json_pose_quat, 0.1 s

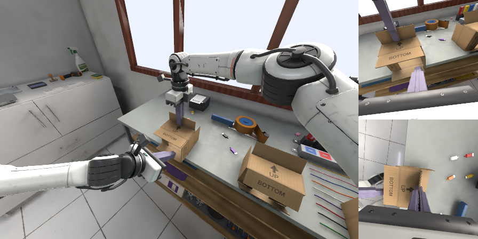R 594 -68 123, 0 -1 -100, 76 -65 1, 2. L 455 -16 64, 52 -60 -60, -75 -66 0, 0. Base. Head -7 38. Camera 155 -10 479, 78 -9 -61, -12 -99 0
{"right": {"position": [0.594, -0.068, 0.123], "rotation": [0.004, 0.909, 0.417, -0.001], "gripper": 0.002}, "left": {"position": [0.455, -0.016, 0.064], "rotation": [0.186, 0.814, -0.371, 0.407], "gripper": 0.000}, "base": [0.000, 0.000, 0.000], "head": [-0.120, 0.661]}

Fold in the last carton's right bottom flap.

{"right": {"position": [0.594, -0.067, 0.116], "rotation": [0.001, 0.909, 0.417, 0.000], "gripper": 0.000}, "left": {"position": [0.421, -0.042, 0.067], "rotation": [0.187, 0.814, -0.372, 0.405], "gripper": 0.001}}
